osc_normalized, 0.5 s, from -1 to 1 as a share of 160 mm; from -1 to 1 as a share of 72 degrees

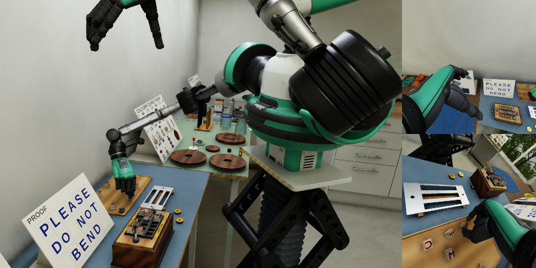R 407 -351 35, -1 0 -100, -24 97 0, 9, tips 15 29 124, 16 64 125, 7 43 74, -10 40 66, -21 39 60. L 453 83 596, 0 -35 -94, -100 0 0, 96, tips 15 12 123, 21 -106 124, 4 -106 125, -13 -107 122, -28 -104 102. Base. Camera 524 677 611, -34 -89 -31, -94 34 6

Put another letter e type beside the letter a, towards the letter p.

[-0.003, -0.003, -0.030, 0.000, 0.000, 0.000, 0.96, 0.003, 0.030, 0.000, 0.001, -0.038, 0.001, 0.000, 0.000, 0.000, 0.000, 0.000, 0.000, 0.000, 0.000, 0.000, 0.000, 0.000, 0.000, 0.000, 0.000, 0.000, -1.00, 0.000, 0.000, 0.000, 0.000, 0.000, 0.000, 0.000, 0.000, 0.000, 0.000, 0.000, 0.000, 0.000, 0.000, 0.000, 0.000, 0.000, 0.000]
